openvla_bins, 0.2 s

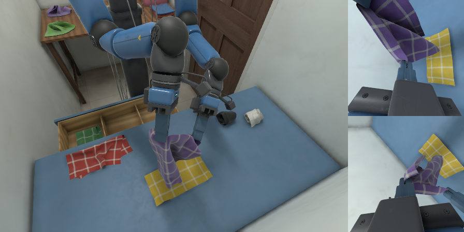R -31 49 422, -10 94 34, 20 -31 93, 2. L 72 63 535, -29 95 -7, -15 2 99, 2. Base. Camera 1444, 2 -61 -79

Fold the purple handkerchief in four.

126 128 128 130 129 118 14 129 125 126 122 151 122 0 128 128 128
